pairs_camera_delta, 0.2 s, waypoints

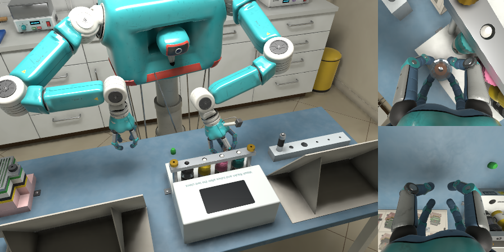R -218 56 1029, 2 76 65, 86 32 -40, 38, tips 0 -26 123, 26 0 123, 0 26 123, -26 0 123. L 132 84 1051, 42 78 46, 33 34 -88, 36, tips 0 25 123, 26 0 123, 0 -24 122, -24 0 123. Base. Camera 838, -2 -76 -65

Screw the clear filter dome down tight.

R: position x=+0 y=+0 z=+0 grip=+1 thumb thumb_x=+0 thumb_y=+0 thumb_z=+0 index index_x=+0 index_y=+0 index_z=+0 middle middle_x=+0 middle_y=+0 middle_z=+0 ring ring_x=+0 ring_y=+0 ring_z=+0 | L: position x=+0 y=+0 z=-1 rotation rx=+0.3 ry=+17.4 rz=+14.4 grip=-15 thumb thumb_x=+0 thumb_y=-17 thumb_z=-8 index index_x=-22 index_y=+0 index_z=-11 middle middle_x=+0 middle_y=+22 middle_z=-11 ring ring_x=+23 ring_y=+0 ring_z=-11 | base forward=+0 left=+0 turn_left=+0.0
